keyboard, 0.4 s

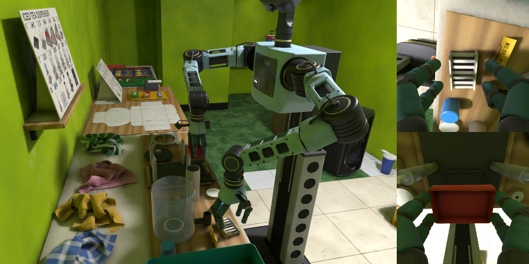R 4 568 1122, 0 100 1, -21 -1 98, 84, tips 19 -51 131, 19 50 131, -19 50 132, -19 -50 131. L 116 637 764, 0 100 0, -92 0 -38, 60, tips 18 38 131, 19 -38 131, -19 -38 131, -19 38 131. Base. Camera 1484, 1 40 92, 100 -2 0

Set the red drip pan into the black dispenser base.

R> f38 x15
